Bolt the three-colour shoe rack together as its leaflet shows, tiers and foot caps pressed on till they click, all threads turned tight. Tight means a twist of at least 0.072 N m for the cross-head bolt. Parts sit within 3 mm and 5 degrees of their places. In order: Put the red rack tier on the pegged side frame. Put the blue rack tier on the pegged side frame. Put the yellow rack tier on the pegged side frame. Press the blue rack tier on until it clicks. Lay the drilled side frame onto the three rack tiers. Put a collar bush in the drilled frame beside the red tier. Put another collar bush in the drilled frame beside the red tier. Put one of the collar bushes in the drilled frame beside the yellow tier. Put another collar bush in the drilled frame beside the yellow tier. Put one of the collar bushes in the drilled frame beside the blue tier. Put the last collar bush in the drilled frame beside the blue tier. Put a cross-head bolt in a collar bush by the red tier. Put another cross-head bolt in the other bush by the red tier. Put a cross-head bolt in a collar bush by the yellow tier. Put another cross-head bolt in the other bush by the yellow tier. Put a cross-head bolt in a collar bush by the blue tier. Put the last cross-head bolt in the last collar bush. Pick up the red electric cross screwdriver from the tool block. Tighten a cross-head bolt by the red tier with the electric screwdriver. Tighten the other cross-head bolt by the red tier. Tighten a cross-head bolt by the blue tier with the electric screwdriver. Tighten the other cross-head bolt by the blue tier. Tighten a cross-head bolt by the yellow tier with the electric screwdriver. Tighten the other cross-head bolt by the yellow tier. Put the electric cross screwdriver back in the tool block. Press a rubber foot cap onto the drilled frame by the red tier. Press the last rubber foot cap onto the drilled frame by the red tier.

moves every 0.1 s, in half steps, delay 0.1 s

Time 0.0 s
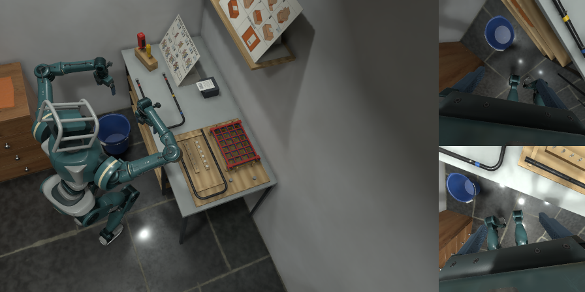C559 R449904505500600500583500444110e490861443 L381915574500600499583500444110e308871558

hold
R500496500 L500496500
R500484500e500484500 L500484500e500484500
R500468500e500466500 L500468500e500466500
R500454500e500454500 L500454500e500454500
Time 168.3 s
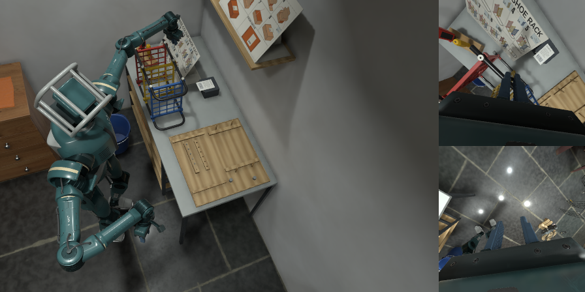C559 R467874343499596474473474407036e412812308 L476862638512597520587500450008e418822573

L433494569509484495500
L445510555508486497500
L465526535506492498500
L486532515e490512501
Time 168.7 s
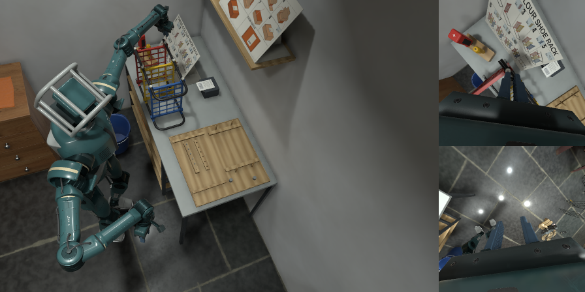C559 R467874343499596474473474407036e412812308 L464863649512596526591500459008e416822573

L497522503
hold
L502500499500498500500
hold
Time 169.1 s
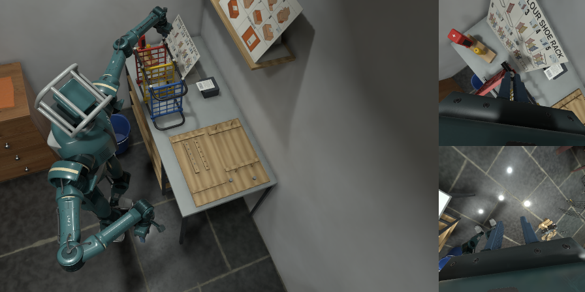C559 R467874343499596474473474407036e412813308 L463866650512596526591500459008e415824573

hold
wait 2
L502498499
hold
L500498500
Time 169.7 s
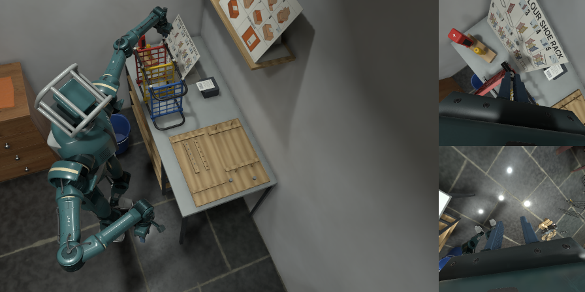C559 R467874343499596474473474407036e412813308 L464866650512596527591500459008e416823573

hold
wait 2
L501502497
L501504496
L499510496
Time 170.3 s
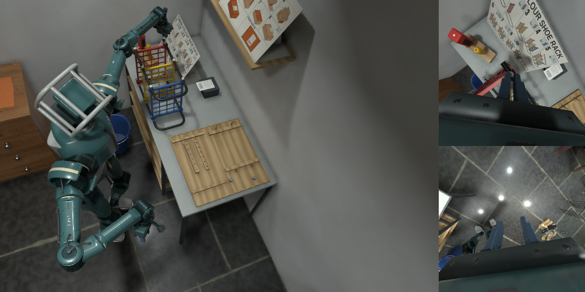C559 R467874343499596474473474407036e412813308 L464866650512596527591500459008e415823573

L497518499
L500520500
L500516500
L500512500
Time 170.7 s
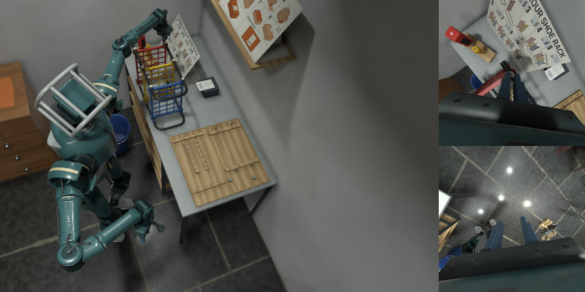C559 R467874343499596474473474407036e412813308 L464870649512596527591500459008e414824573

L500512500
hold
hold
hold
